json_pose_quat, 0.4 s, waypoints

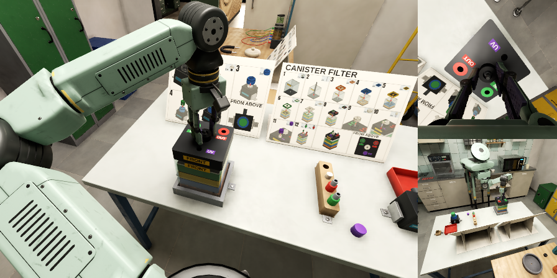R 625 11 217, 0 0 -100, -49 87 0, 34. Base. Head 0 44. Camera 239 0 557, 73 0 -69, 0 -100 0
{"arm": {"position": [0.625, 0.011, 0.217], "rotation": [0.000, -0.255, 0.967, -0.001], "gripper": 0.034}, "base": [0.000, 0.000, 0.000], "head": [0.000, 0.759]}

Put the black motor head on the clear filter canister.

{"arm": {"rotation": [0.001, -0.255, 0.967, -0.001], "gripper": 0.046}}
